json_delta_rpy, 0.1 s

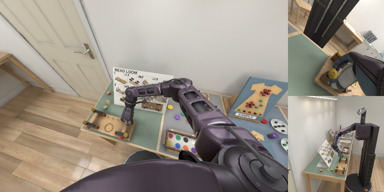R 366 43 89, 0 0 -100, -89 45 0, 31, tips 12 18 105, 20 61 106, 5 61 105, -8 34 55, -19 34 49. Base. Head -8 55. Camera 123 -10 699, 57 -8 -82, -14 -99 0

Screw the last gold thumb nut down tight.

{"arm": {"position": {"x": 0.0, "y": -0.7, "z": -0.1}}}
